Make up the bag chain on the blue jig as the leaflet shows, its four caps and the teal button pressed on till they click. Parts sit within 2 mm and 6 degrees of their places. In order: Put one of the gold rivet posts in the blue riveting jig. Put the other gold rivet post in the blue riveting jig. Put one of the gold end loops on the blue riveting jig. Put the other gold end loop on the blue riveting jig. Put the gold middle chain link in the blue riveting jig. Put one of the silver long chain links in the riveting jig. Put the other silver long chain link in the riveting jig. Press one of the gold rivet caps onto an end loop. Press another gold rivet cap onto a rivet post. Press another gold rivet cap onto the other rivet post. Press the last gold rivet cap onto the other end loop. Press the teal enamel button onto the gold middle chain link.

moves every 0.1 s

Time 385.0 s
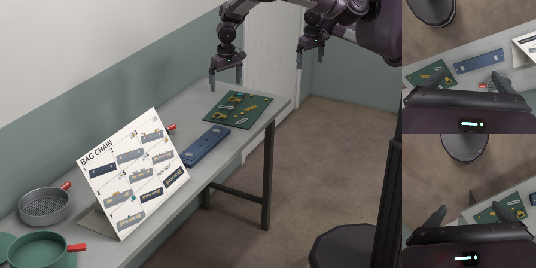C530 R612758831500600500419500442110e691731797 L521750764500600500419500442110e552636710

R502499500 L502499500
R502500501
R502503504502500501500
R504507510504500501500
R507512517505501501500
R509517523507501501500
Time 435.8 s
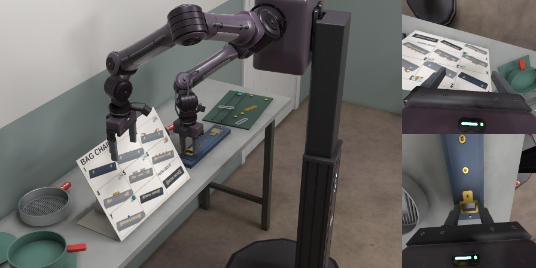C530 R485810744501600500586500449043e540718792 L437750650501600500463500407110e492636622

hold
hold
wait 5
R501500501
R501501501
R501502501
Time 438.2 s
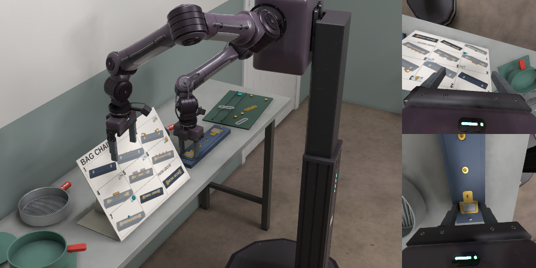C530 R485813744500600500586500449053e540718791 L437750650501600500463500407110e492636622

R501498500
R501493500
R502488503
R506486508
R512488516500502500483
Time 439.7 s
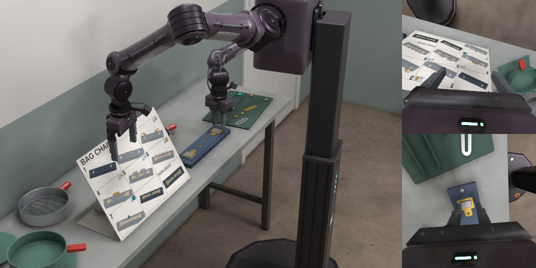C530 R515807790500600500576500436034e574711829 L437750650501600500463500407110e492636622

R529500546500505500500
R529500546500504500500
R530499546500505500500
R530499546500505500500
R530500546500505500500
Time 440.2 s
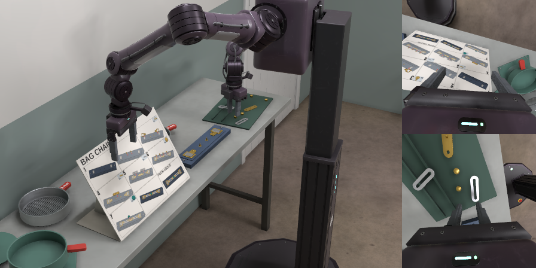C530 R531807815500600500570500429034e592698840 L437750650501600500463500407110e492636622

R530500546500504500500
R530500546500504500500
R528500544500505500500
R525499538500504500500
R521500531500503500500
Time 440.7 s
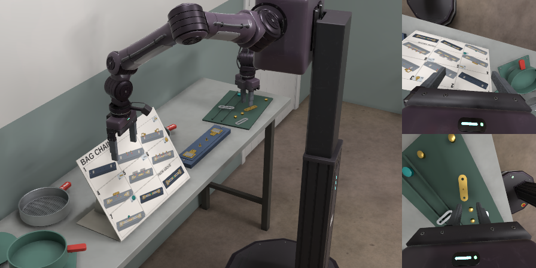C530 R548807840500600500563500423034e602686844 L437750650501600500463500407110e492636622

R515503523
R511505515500502500500
R507507509
R504507504
R502505501
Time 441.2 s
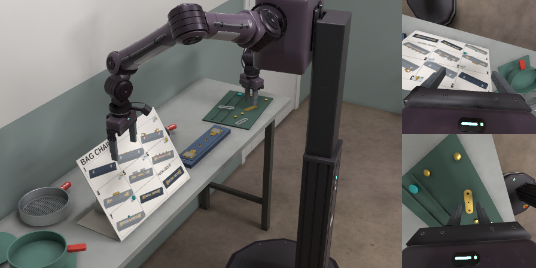C530 R552810847500600500562500421034e603685844 L437750650501600500463500407110e492636622

R501503500
hold
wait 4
R500499499
hold
hold
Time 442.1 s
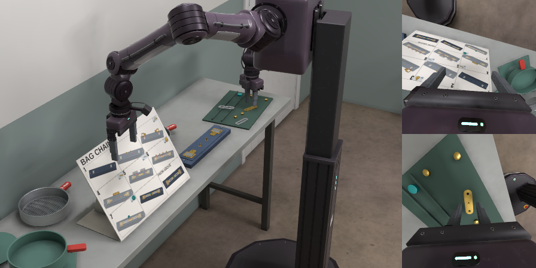C530 R552811847500600500562500421034e603685844 L437750650501600500463500407110e492636622

hold
R501504499
R501508499e495506499
R501510499e493507499
R500510500
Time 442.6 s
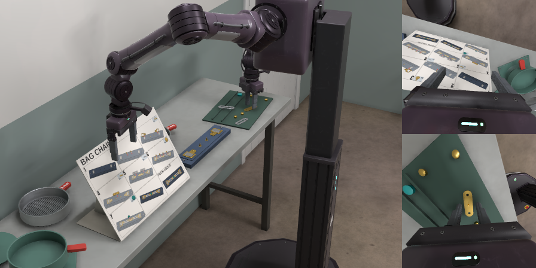C530 R552814846500600500562500421034e601687844 L437750650501600500463500407110e492636622

R501509500
R501506499
R501503500
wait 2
R501499499500500500466
hold
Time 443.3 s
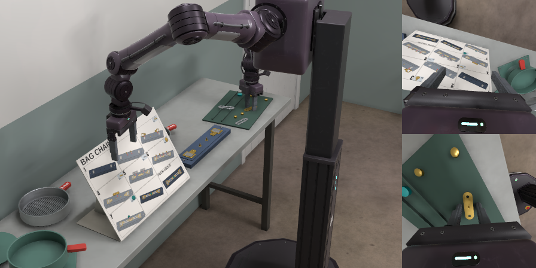C530 R552817846500600500562500421034e600690843 L437750650501600500463500407110e492636622

hold
hold
R501500500
hold
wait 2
R501493500
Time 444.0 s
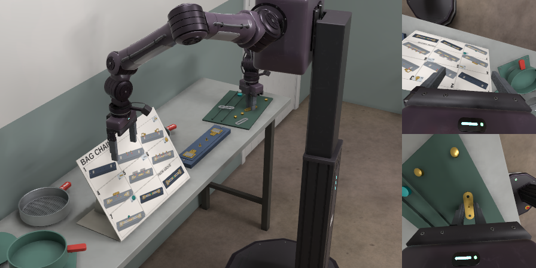C530 R552817846500600500562500421021e600690843 L437750650501600500463500407110e492636622

R500485499
R498480495
R494480489500499501500
R488484480500497500500
R482489471500496500500
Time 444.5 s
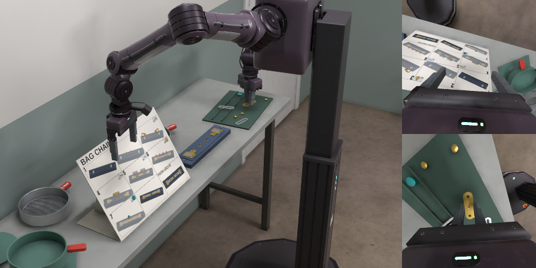C530 R550808843500600500563500422021e602685845 L437750650501600500463500407110e492636622

R477494464500495500500
R474498458500495500500
R472499456500495500500
R472500455500494500500
R472500456500494500500
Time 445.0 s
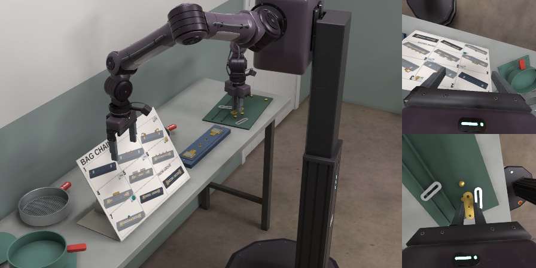C530 R534806819500600500571500429021e594696841 L437750650501600500463500407110e492636622

R473500455500494500500
R473499456500494500500
R473499456500494500500e466522482
R473500456500494500500
R472500456500494500500
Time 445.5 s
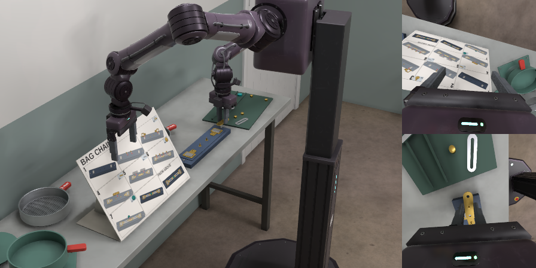C530 R517807795500600500578500438021e577709832 L437750650501600500463500407110e492636622

R473499456500494500500
R474499457500495500500
R476499461500495500500
R479499466500495501500
R485501474500496501500
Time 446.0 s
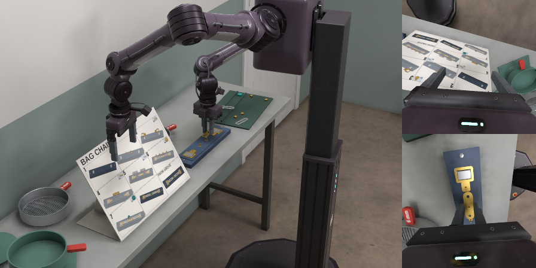C530 R504806774500600500584500446021e560717818 L437750649501600500463500407110e492636622

R490502482
R494503489499499500500
R497504494
R499504498
R501503500
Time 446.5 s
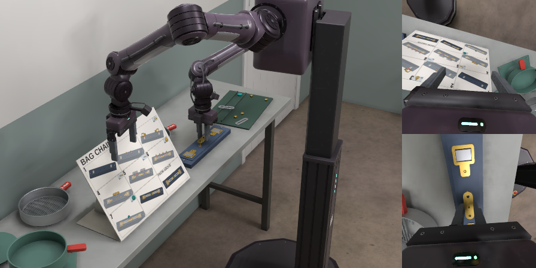C530 R499809767500600500586500448021e555718813 L437750650501600500463500407110e492636622

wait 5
R501499501
hold
hold
R501501501
R501503501
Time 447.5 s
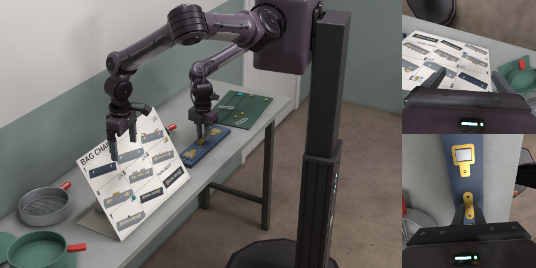C530 R499809767500600500586500448021e555718813 L437750650501600500463500407110e492636622

R501504500
R501505500
R501506500
R501506500
R501504501
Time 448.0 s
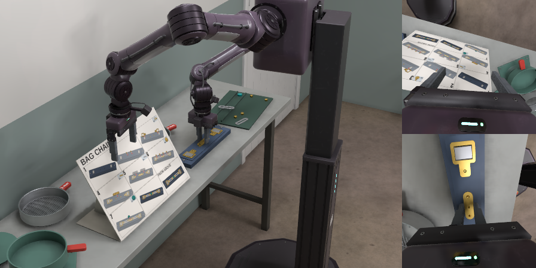C530 R498812767500600500586500448021e555718812 L437750650501600500463500407110e492636622

R502503501
hold
hold
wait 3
R501500500500499500510
R501500500500499500508
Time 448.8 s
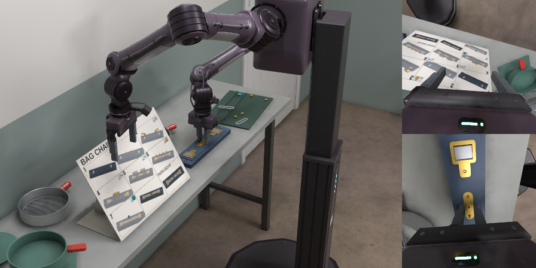C530 R498813767500600500586500449021e555719812 L437750650501600500463500407110e492636622

hold
R501500501
R501498501
R501493501
R503488503
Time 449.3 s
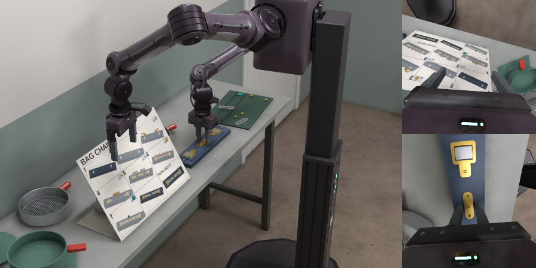C530 R498812767500600500586500449029e555718812 L437750650501600500463500407110e492636622

R506486507500501500500
R511488512500502500505
R517491520500503500500
R523495528500504500500
R527498534500505500500
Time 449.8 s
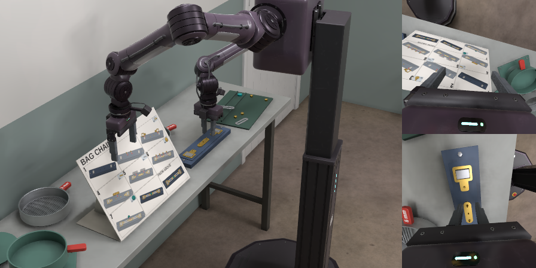C530 R506807775500600500584500445029e563716820 L437750650501600500463500407110e492636622

R531500536500505500500e528487527
R531500537500505500500
R531500537500505500500
R530499536500505500500
R531499536500505500500
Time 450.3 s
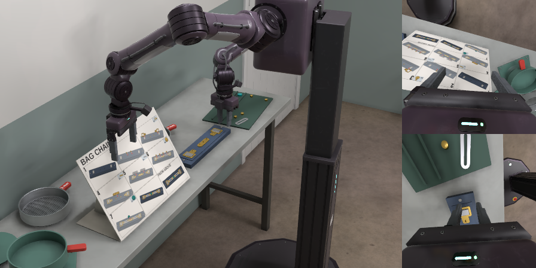C530 R522807795500600500578500437034e581707834 L437750650501600500463500407110e492636622

R530500537500505500500
R528500535500505500500
R526500531500504501500
R522501525500503501500
R516503519500503500500
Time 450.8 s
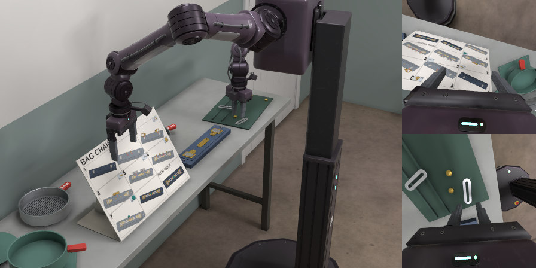C530 R537807813500600500572500431034e595696841 L437750650501600500463500407110e492636622

R511505512
R507507507
R504507504
R502505502
R501503500
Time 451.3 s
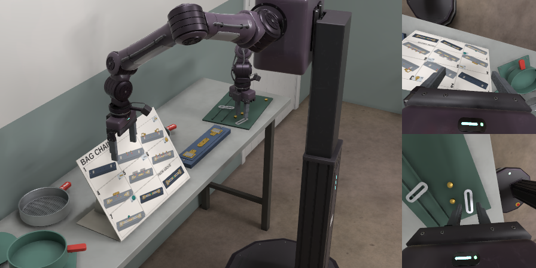C530 R540810817500600500571500430034e596695841 L437750650501600500463500407110e492636622

hold
hold
R501500500
hold
R501502500500501500500
R501506500
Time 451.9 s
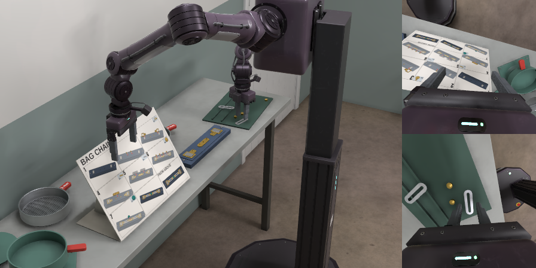C530 R540811817500600500571500429034e596696841 L437750650501600500463500407110e492636622

R501509499
R501511499
R501510500
R501508500
hold
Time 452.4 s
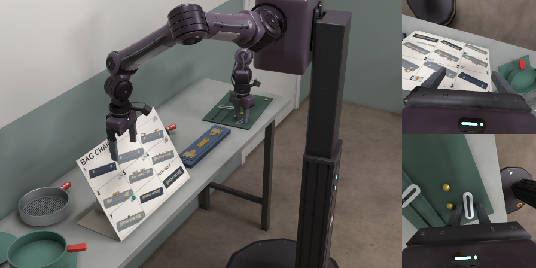C530 R540816816500600500571500429034e595699839 L437750650501600500463500407110e492636622

R501501500
hold
R501500500500500500466
hold
hold
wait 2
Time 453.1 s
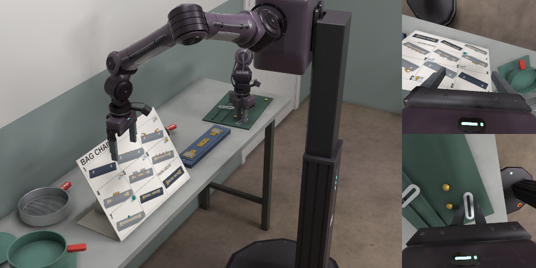C530 R540817816500600500571500429021e595699839 L437750650501600500463500407110e492636622

hold
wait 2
R501493500
R501485500
R498481496
R494481491500499500500
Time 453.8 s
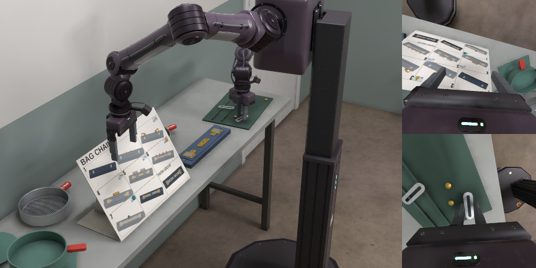C530 R540812816500600500571500429021e596697840 L437750650501600500463500407110e492636622

R488484483500498500500
R481488476500497500500
R476494468500496500500e476518491
R473498463500496500500e470522486
R472500462500496500500
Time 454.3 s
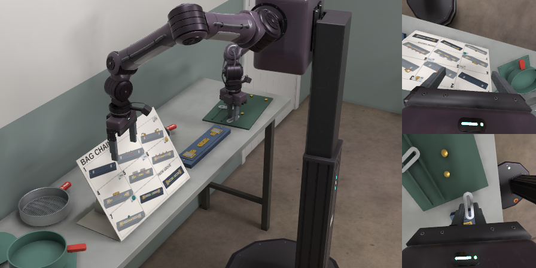C530 R530806804500600500575500433021e587703837 L437750650501600500463500407110e492636622

R471500461500496500500
R472500461500496500500
R472499462500495500500
R472499462500495500500
R471499462500496500500
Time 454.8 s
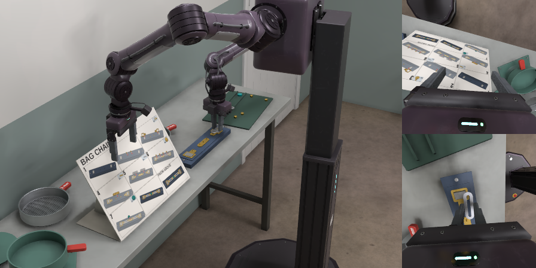C530 R513807782500600500580500440021e569715824 L437750650501600500463500407110e492636622

R472499462500496501500
R473499463500495501500
R475499466500496500500
R479499471500497500500
R484501478500498501500
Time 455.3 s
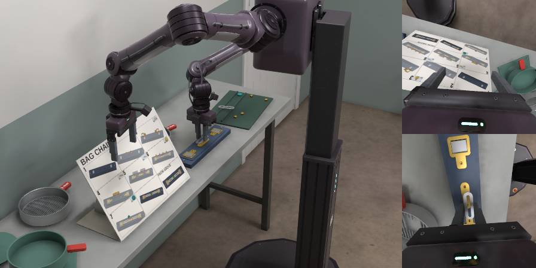C530 R496807761501600500585500447021e552719809 L437750649501600500463500407110e492636622

R489502484500498501500
R494503490
R497504495
R499504499
R500502500
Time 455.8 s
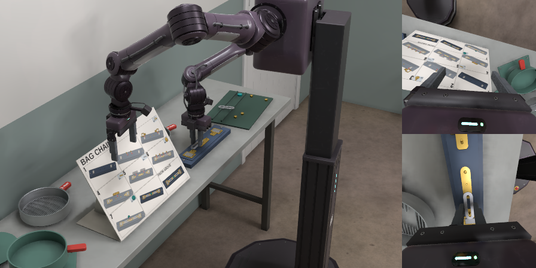C530 R492809756500600500586500448021e548719803 L437750650501600500463500407110e492636622

hold
hold
R502501500
R501502500
R501503500
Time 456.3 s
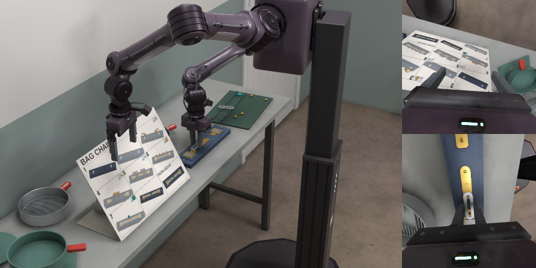C530 R492810756500600500586500448021e548719803 L437750650501600500463500407110e492636622

R501504500
R502505500
R501505501500499500500
R501504501
hold
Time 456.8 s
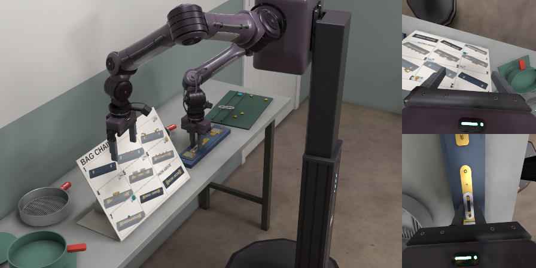C530 R492813755500600500586500449021e548719802 L437750650501600500463500407110e492636622

R502500500
hold
hold
R501500501
hold
hold
R501500501500500500510
R501500501500500500508
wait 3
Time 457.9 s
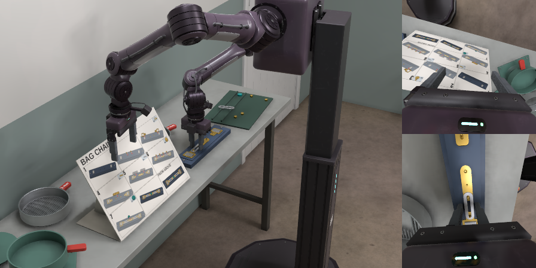C530 R492813756500600500586500449029e548719802 L437750650501600500463500407110e492636622

hold
R501497500
R501493500
R502489503500501500500
R504488508500503500500
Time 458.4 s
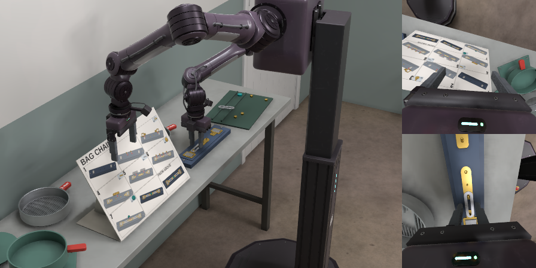C530 R492810756500600500585500448029e548719803 L437750650501600500463500407110e492636622

R507490516500506500505
R510492525500510500500
R513495533499513500500e516496523
R515497540499515500500e520495526
R516499544500517500500e523496525
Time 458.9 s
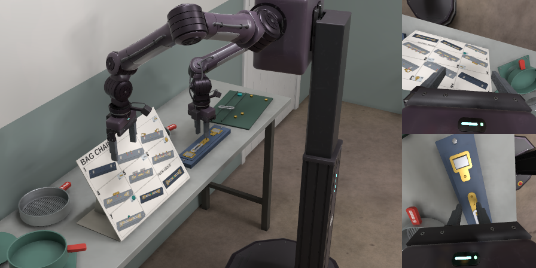C530 R498807773500600500571500430034e557718814 L437750650501600500463500407110e492636622

R516500545500518500500e524495524
R516500545500518500500
R516500545500518500500
R516500545500517500500
R516499545500517500500
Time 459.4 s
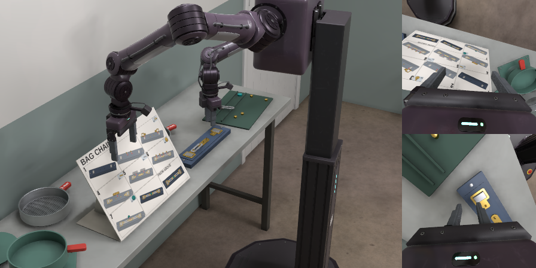C530 R507807798500600500543500410034e571714826 L437750650501600500463500407110e492636622

R517500545500518500500
R516500544500518500500
R516499544500517500500
R517499545500517500500
R516500545500518500500
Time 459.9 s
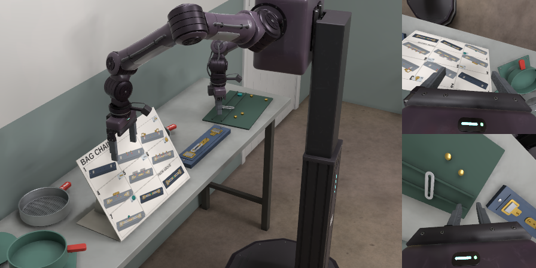C530 R516807823500600500511500401034e583708834 L437750650501600500463500407110e492636622

R517500545500518500500
R516499542501516500500
R514500537501514500500
R511501530500512501500
R509503523500509500500
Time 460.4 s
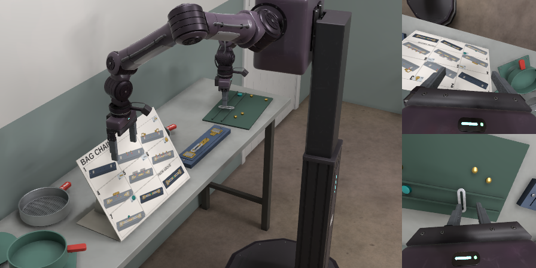C530 R523807842500600500484500401034e590703837 L437750650501600500463500407110e492636622

R506505515500506500500
R503506508500504500500
R503506504
R501505501
R501503500
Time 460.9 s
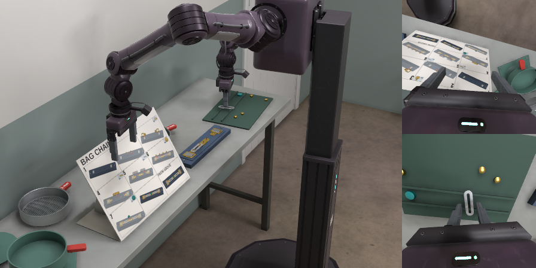C530 R525811846500600500478500402034e589704837 L437750650501600500463500407110e492636622

hold
hold
R501503500
R501506500
R500507499
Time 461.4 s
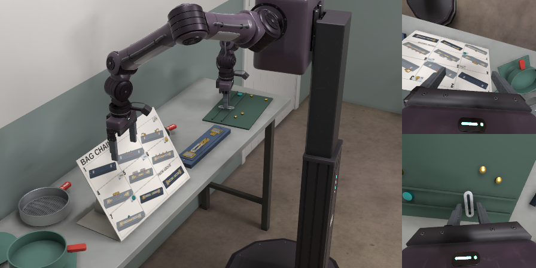C530 R525812846500600500478500402034e589704836 L437750650501600500463500407110e492636622

R501507499
R501506499
R501504500
hold
hold
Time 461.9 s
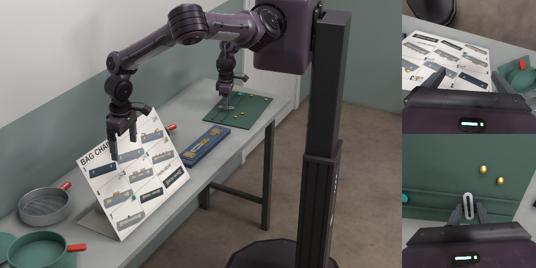C530 R524815846500600500478500402034e587706835 L437750650501600500463500407110e492636622

R501499500500500501466
hold
hold
hold
hold
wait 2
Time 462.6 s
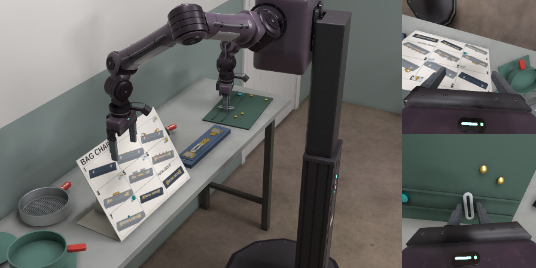C530 R524815846500600500478500402034e588706835 L437750650501600500463500407110e492636622

hold
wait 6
R501499499
hold
hold
hold
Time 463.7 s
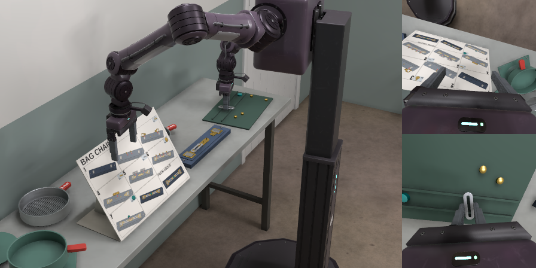C530 R524815846500600500478500402021e588706835 L437750650501600500463500407110e492636622

R501494500
R501488499
R500485496500498500500
R499484492500496500500
R497486485500492500500e497495504
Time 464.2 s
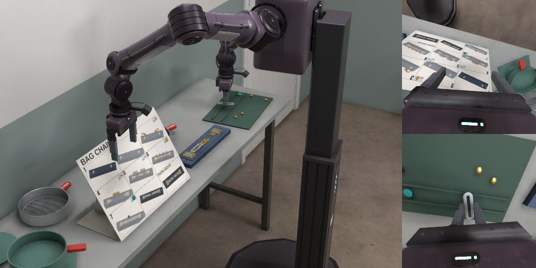C530 R524808844500600500483500402021e590703837 L437750650501600500463500407110e492636622

R495491478500489500500
R493495472500486500500
R492498468500483500500
R492499467500482500500
R492500466500483500500
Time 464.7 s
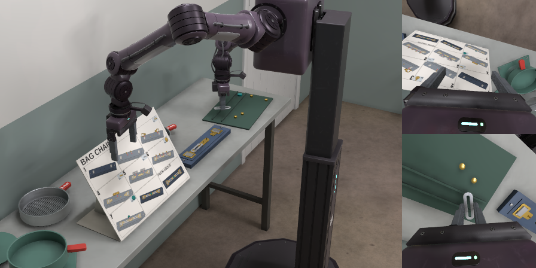C530 R519806827500600500513500401021e587704836 L437750650501600500463500407110e492636622

R493500466500483500500
R493500466500482500500
R492499467500482500500
R492499467500483500500
R492500466500483500500
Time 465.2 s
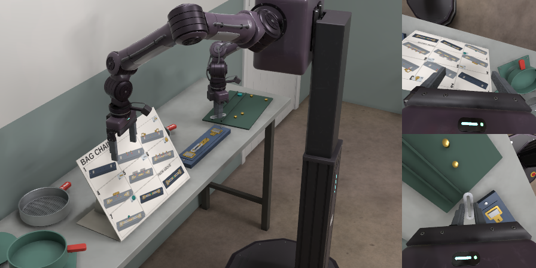C530 R515807810500600500542500409021e581709833 L437750650501600500463500407110e492636622

R492500467500483500500
R492499467500483500500
R493499467500482500500
R493499468500482500500
R493500468499483500500
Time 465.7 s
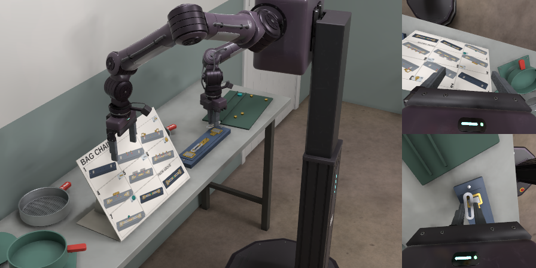C530 R509807790500600500572500431021e572713827 L437750650501600500463500407110e492636622

R493500471500485500500
R495500475500487500500
R496500481500490500500
R498502486500492500500
R499504491500495501500
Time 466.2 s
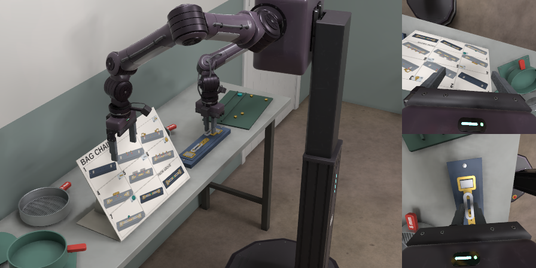C530 R506807779500600500585500447021e565716821 L437750650501600500463500407110e492636622

R500504496500497501500
R501503498
R500502500499500500500
hold
R501500500
